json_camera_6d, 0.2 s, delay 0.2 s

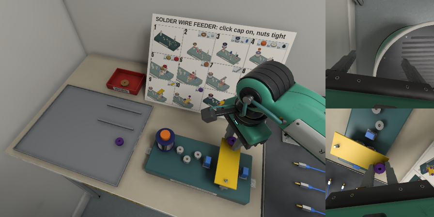R 185 85 506, 3 60 80, -33 -75 57, 26. L -406 589 827, 7 47 88, 91 33 -25, 110. Camera 1434, -3 -60 -80
{"right": {"position": [0.185, 0.085, 0.506], "rotation": [-0.944, 0.281, -0.172, -0.328, -0.753, 0.571], "gripper": 0.026}, "left": {"position": [-0.406, 0.589, 0.827], "rotation": [0.404, -0.822, 0.402, 0.912, 0.326, -0.249], "gripper": 0.110}}

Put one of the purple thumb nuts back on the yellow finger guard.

{"right": {"position": [0.184, 0.085, 0.507], "rotation": [-0.935, -0.266, 0.234, 0.353, -0.758, 0.549], "gripper": 0.000}, "left": {"position": [-0.407, 0.589, 0.827], "rotation": [0.405, -0.821, 0.402, 0.911, 0.327, -0.250], "gripper": 0.110}}
